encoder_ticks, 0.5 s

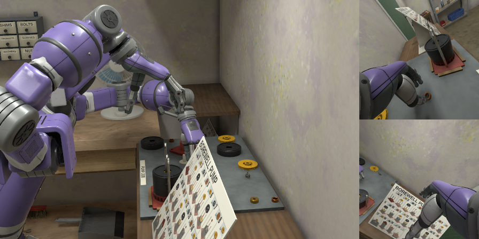R joints 36 122 51 114 117 -89 46, 379 -243 393, 0 0 -100, 100 0 0, 96, tips 15 -12 123, 21 106 124, 4 106 125, -13 107 122. L joints 113 58 -76 106 103 -63 -29, 510 152 72, 0 0 -100, -31 95 0, 31, tips 15 -24 125, 24 -70 125, 7 -70 126, -10 -40 66. Torso joints 301. Base. Camera 344 -1233 707, 9 94 -33, 99 -10 -3
2452,3433,2625,3344,3380,1040,2569,96,15,-12,123,21,106,124,4,106,125,-13,107,122,3339,2711,1184,3249,3218,1332,1718,31,15,-24,125,24,-70,125,7,-70,126,-10,-40,66,301,0,0,2048

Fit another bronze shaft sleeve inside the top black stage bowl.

2452,3433,2625,3344,3380,1040,2569,96,15,-12,123,21,106,124,4,106,125,-13,107,122,3319,2712,1180,3247,3204,1349,1709,31,15,-24,125,24,-70,125,7,-69,126,-10,-40,66,301,0,0,2048
